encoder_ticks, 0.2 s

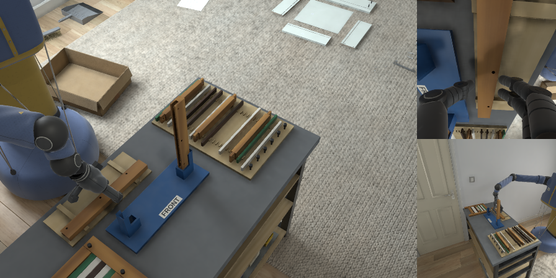R joints 98 12 -106 62 -68 29 -51, 955 42 50, -10 33 -94, -96 -27 0, 49, tips 0 -36 177, 15 35 178, -15 36 178. Torso joints 531. Base. Camera 1765 -134 1189, -53 37 -76, 60 80 -2
3168,2188,838,2755,1270,2381,1462,49,0,-36,177,15,35,178,-15,36,178,531,0,0,2048

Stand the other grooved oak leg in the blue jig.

3162,2190,837,2756,1276,2375,1462,45,0,-32,177,15,32,178,-15,32,178,531,0,0,2048
